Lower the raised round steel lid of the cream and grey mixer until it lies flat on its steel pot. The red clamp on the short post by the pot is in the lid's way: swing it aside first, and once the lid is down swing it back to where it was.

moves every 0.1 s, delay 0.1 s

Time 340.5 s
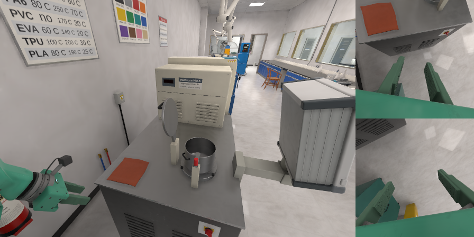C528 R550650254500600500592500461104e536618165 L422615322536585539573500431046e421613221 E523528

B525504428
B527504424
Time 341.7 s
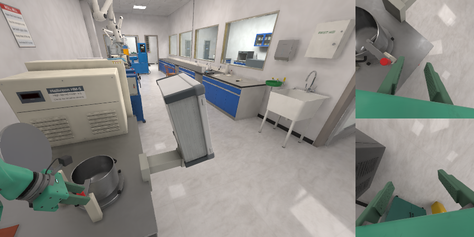C528 R550650254500600500592500461104e536618165 L422615322536585539573500431046e420613220 E523528

B505501485
hold
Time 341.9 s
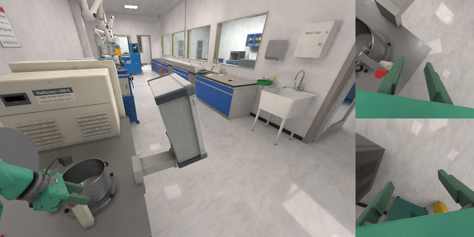C528 R550650254500600500592500461104e536618165 L422615322536585539573500431046e421613221 E523528

hold
hold
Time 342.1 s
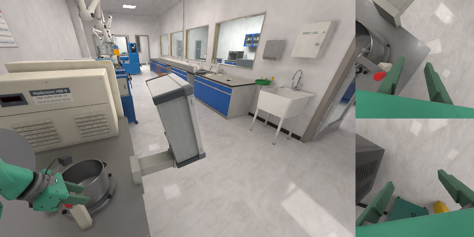C528 R550650254500600500592500461104e536618165 L422615322536585539573500431046e421613221 E523528

hold
hold
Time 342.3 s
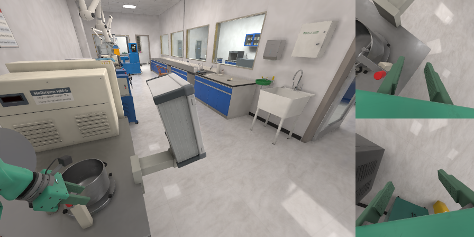C528 R550650254500600500592500461104e536618165 L422615322536585539573500431046e421613221 E523528

E505501
E526504
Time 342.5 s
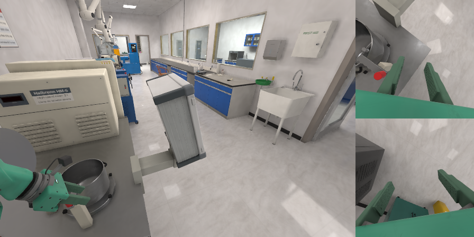C528 R550650254500600500592500461104e536618165 L422615322536585539573500431046e421613221 E523528

E558509
E591515
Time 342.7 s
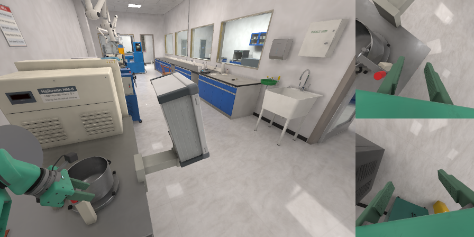C529 R552650249500600500588500453104e530617162 L431614328540585535566500425046e421613229 E528529

E613519
E618520
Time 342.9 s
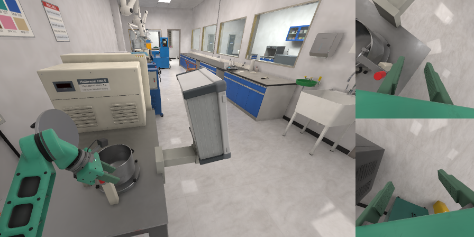C530 R555649240500600500579500439104e519617158 L449614338545585528553500415046e422612242 E538530

E603517
E572512
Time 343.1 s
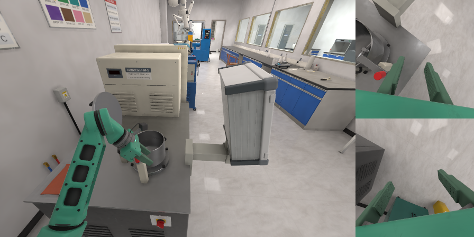C533 R557648226500600500561500421104e501616156 L480613348551585516529500404046e429611262 E553533

hold
hold
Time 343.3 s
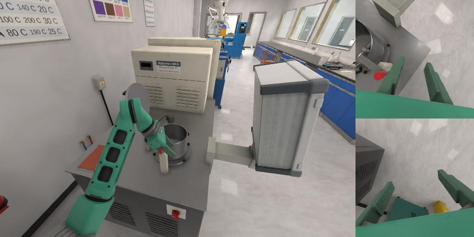C535 R556647216500600500546500411104e489615157 L501612350553585507512500401046e436611273 E562535

hold
hold
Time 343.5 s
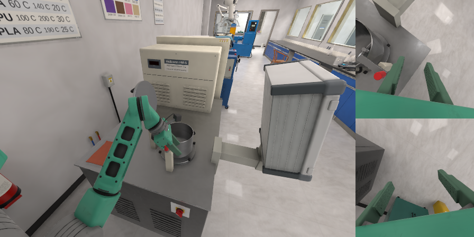C535 R556647216500600500545500411104e488615157 L503612350553585506511500401046e437611274 E563535

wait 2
L499500502
L492502511e501502507
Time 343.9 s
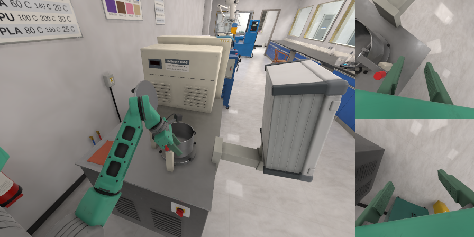C535 R555647215500600500545500410104e488615157 L503612350553585506511500401046e437611275 E563535

L484504521
L477508532
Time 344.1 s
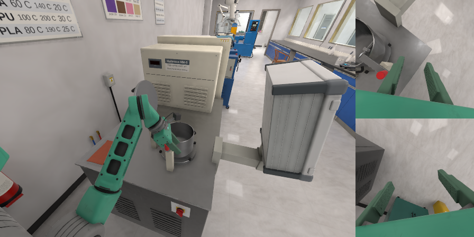C535 R555647215500600500545500411104e488615157 L500612354553585506511500401046e437610277 E563535

L475511536500499500500
L478519532
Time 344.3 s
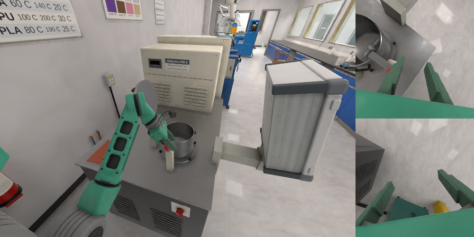C535 R555647215500600500545500411104e488615157 L495614361553585506511500401046e436610281 E563535

L483526524
L489530514
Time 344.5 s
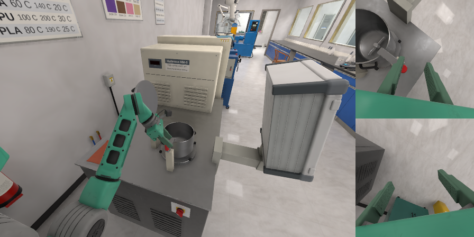C535 R555647215500600500545500410104e488615157 L492618366553585506511500401046e436610282 E563535

L495528506
L498523502
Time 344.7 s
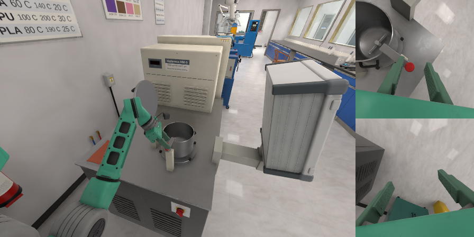C535 R555647215500600500545500410104e488615157 L490625368553585506511500401046e435613282 E563535

L500518501
L500510500
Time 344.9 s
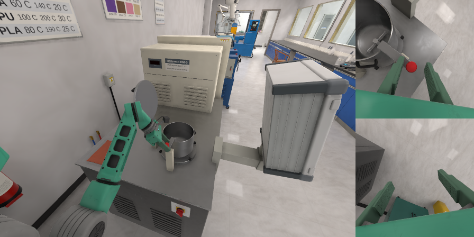C535 R555647215500600500545500410104e488615157 L490629368553585506511500401046e435615281 E563535

L500503500
L500500500
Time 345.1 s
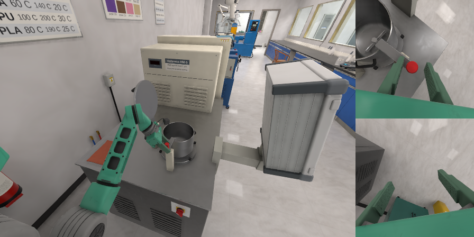C535 R555647215500600500545500410104e488615157 L490630368553585506511500401046e435615281 E563535

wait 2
L500500500500500500460
L500500500500500500460
L500500500500500500460
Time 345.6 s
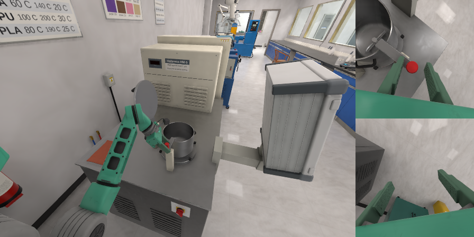C535 R555647215500600500545500410104e488615157 L490630368553585506511500401046e435615281 E563535

hold
L500500500500500500460
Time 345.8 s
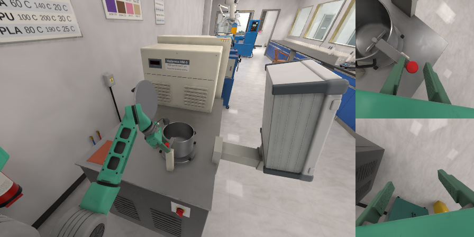C535 R555647215500600500545500410104e488615157 L490630368553585506511500401034e435615281 E563535

hold
hold
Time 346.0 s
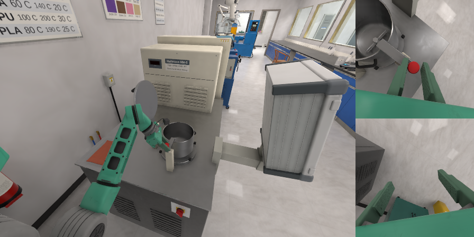C535 R556647216500600500545500410104e488615157 L490630369552585507512501401023e435615281 E563535

hold
L500499495
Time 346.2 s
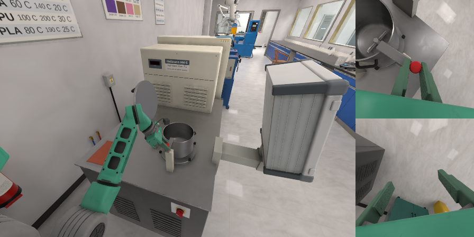C535 R556647216500600500545500410104e488615157 L490630369552585507512500401022e435615281 E563535

hold
L501499495500496499500
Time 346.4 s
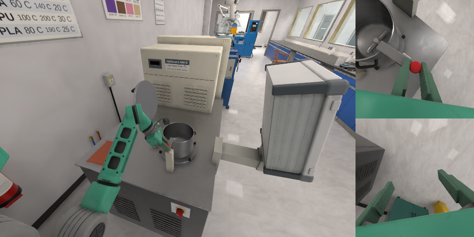C535 R556647216500600500545500410104e488615157 L490630369552585507512500401022e435615281 E563535

L503499496500489499500
L504499497500483499500
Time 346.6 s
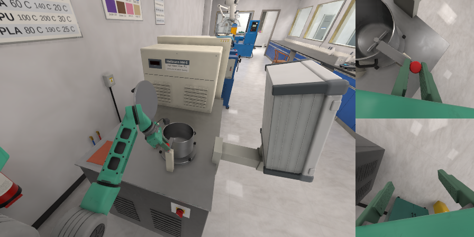C535 R556647216500600500545500410104e488615157 L490630369552585509516500401022e435615280 E563535

L504499497500481500500
L504499497500480500500
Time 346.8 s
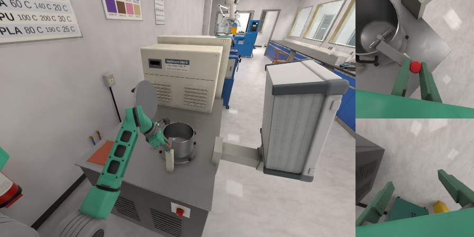C535 R556647216500600500545500410104e488615157 L491630370550585517532500405022e435618277 E563535

L504499498500480500500
L503499498500480500500
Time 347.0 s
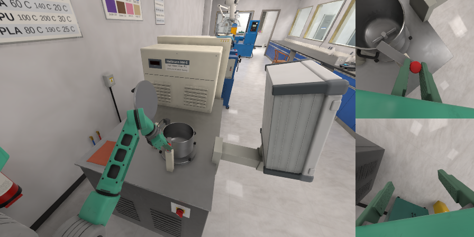C535 R556647216500600500545500410104e488615157 L492630370547585524545500411022e435620275 E563535

L503499499500481500500
L503499499500480500500
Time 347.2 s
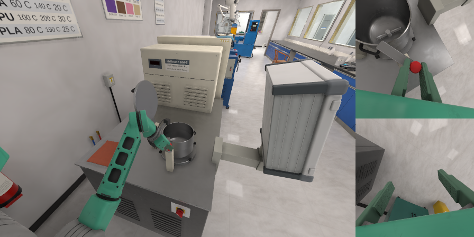C535 R556647216500600500545500410104e488615157 L493630371544585530556500417022e435621273 E563535

L503499500500480500500
L502499500500480500500
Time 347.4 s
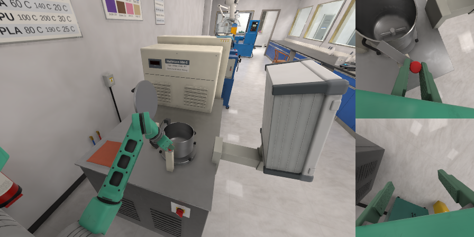C535 R556647216500600500545500410104e488615157 L494630371539585536567500426022e435622272 E563535

L502499500500480500500
L502499501500479500500
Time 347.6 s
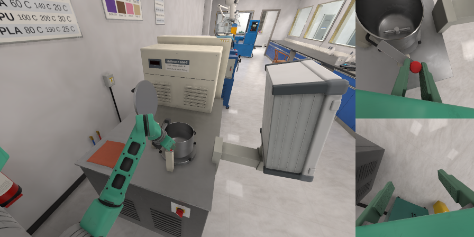C535 R556647216500600500545500410104e488615157 L494630372534585541577500436022e436622271 E563535

L502499501500479500500
L502499502500480500500e504498500
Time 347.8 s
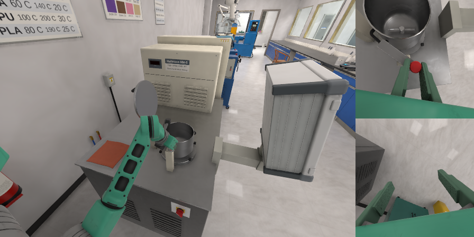C535 R555647215500600500545500410104e488615157 L494630373529585544583500445022e436622271 E563535

L501499502500480500500
L501499503500480500500
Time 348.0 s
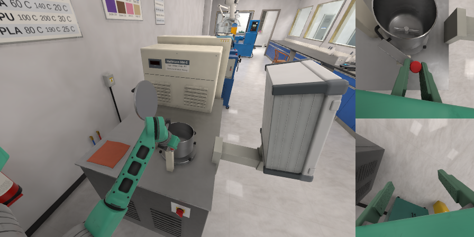C535 R556647215500600500545500410104e488615157 L495631374521585548591500459022e438622272 E563535

L500499503500479500500
L500499503500479500500
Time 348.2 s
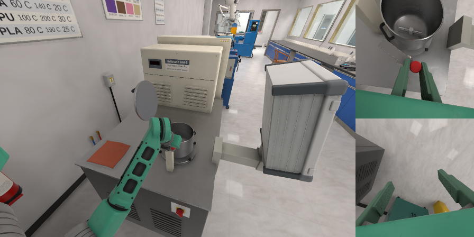C535 R556647215500600500545500410104e488615157 L495631374514585551596500473022e439622273 E563535

L500499504500479500500
L499499504500480500500
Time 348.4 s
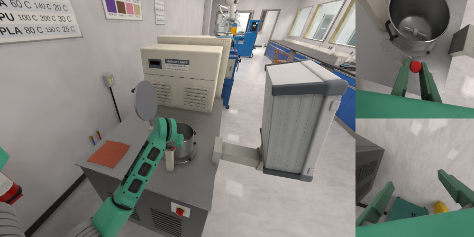C535 R556647215500600500545500410104e488615157 L495631375509585552599500483022e440622274 E563535

L498499505500480500500
Re500499500 L498499504500484500500e511504510
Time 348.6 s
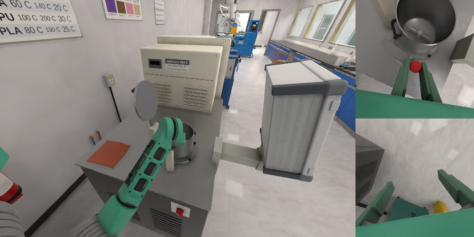C535 R556647215500600500545500410104e488615157 L495631376500585553600500501022e444621276 E563535

Le508505506
hold
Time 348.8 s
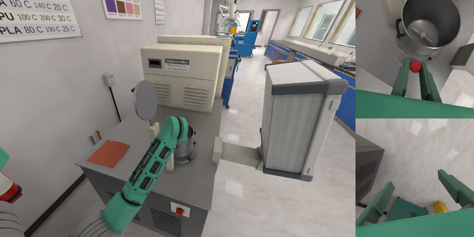C535 R556646215500600500545500410104e487614157 L495630376496585552600500508022e445620277 E563535

hold
hold
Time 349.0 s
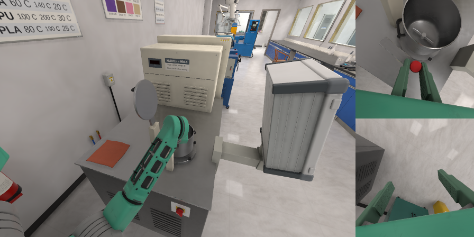C535 R556646215500600500545500410104e488614157 L495629376496585552600500508022e446621278 E563535

L498499501501500500511
hold
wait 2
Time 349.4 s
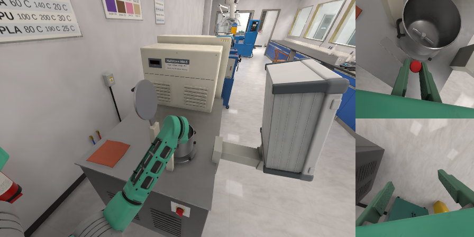C535 R556646215500600500545500410104e488614157 L495629376496585553600500508023e445621278 E563535

L499500500500500500500
hold
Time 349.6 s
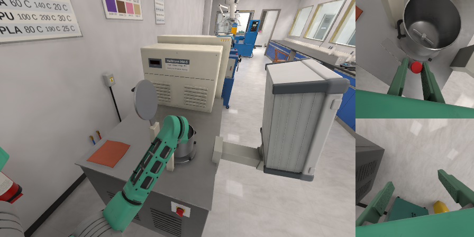C535 R555646215500600500545500410104e488614157 L495629377496585553600500508033e445621278 E563535

L500498500
L499487501
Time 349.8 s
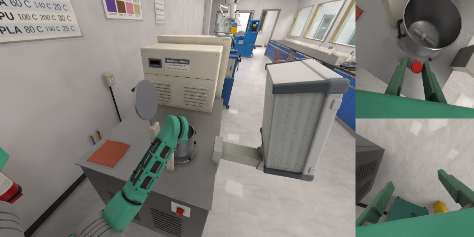C535 R556646215500600500545500410104e488614157 L495629376496585553600500508033e445621278 E563535

L498474501
L493461503499501499500
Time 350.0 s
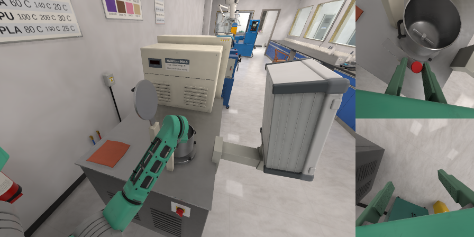C535 R555646215500600500545500410104e488614157 L495626377496585553600500508033e446619279 E563535

L486457504498503498500
L477454507498504496500
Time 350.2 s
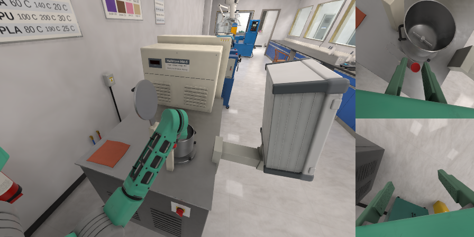C535 R556646215500600500545500410104e488614157 L493618377497585552600499507033e447615282 E563535

L471458509497505496500
L467461512496506496500
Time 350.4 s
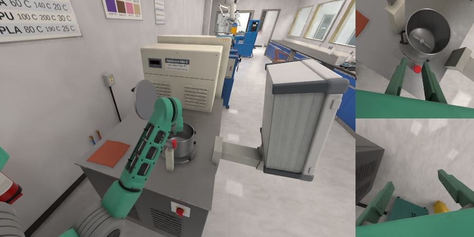C535 R555646215500600500545500410104e488614157 L488609379501586551600496504033e446612285 E563535

L465464514496507495500
L463467515496507495500
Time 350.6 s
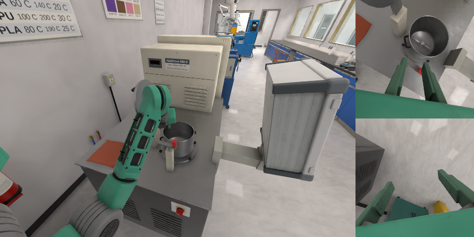C535 R555646215500600500545500410104e488614157 L481601381506587548600494499033e444607288 E563535

L462469516496507494500
L462470518495507494500
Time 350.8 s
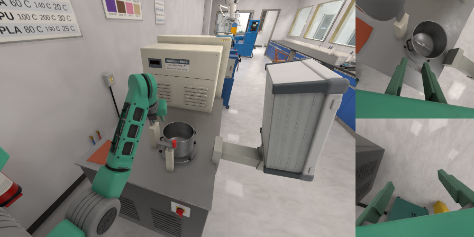C535 R555646215500600500545500410104e488614157 L476596383510588546599491496033e443605290 E563535

L462471520495507494500
L462471522496507494500
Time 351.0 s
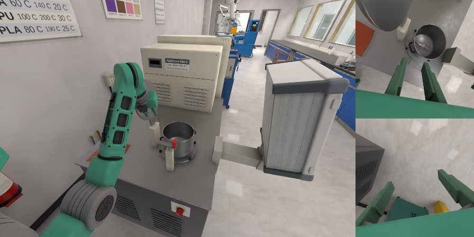C535 R555646215500600500545500410104e488614157 L466589388518589541598485490033e438597297 E563535

L462473523496507494500
L462474524496507495500
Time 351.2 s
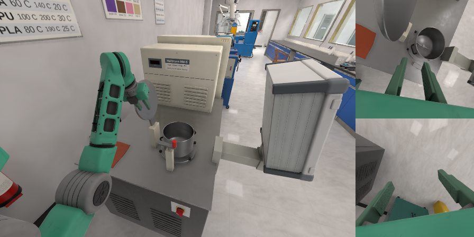C535 R555646215500600500545500410104e488614157 L458583392524590538597480486033e433590303 E563535

L463475526496507495500
L465476529497507495500
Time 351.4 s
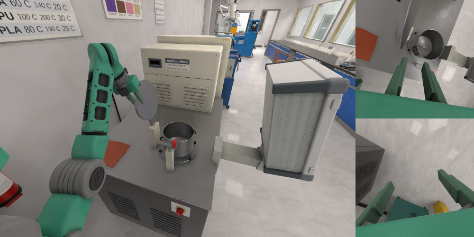C535 R555646215500600500545500410104e488614157 L450578397529590533595476481033e429583308 E563535

L467478531497506495500
L471480534497505495500
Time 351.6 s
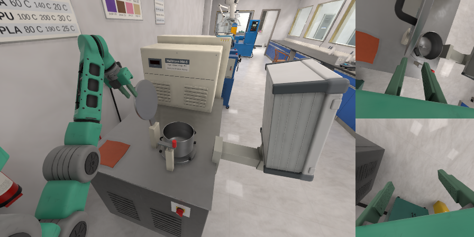C535 R555646215500600500545500410104e488614157 L445574402533590530594473478033e427579311 E563535

L474483537498504496500
L480487541499504497500
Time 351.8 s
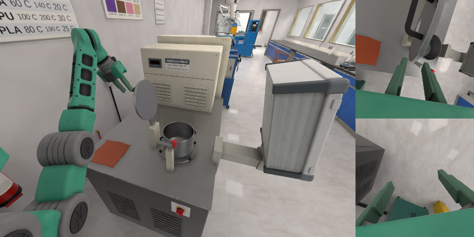C535 R555646215500600500545500411104e488614157 L438569410538589525591468475033e421567321 E563535

L487491542499502498500
L496497540500501499500
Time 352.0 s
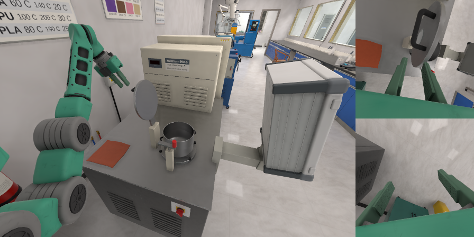C535 R555646215500600500545500411104e488614157 L434566418540589523590466472033e419560327 E563535

L502501534
L504504522
